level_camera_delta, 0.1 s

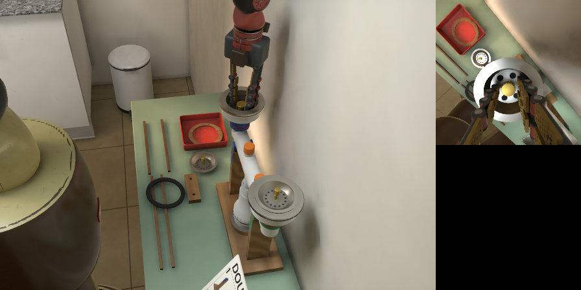R 77 684 837, -1 100 -1, 88 0 -47, 31. Camera 1011, 2 71 70, 100 -2 0

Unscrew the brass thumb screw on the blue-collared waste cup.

R500500500500500500483
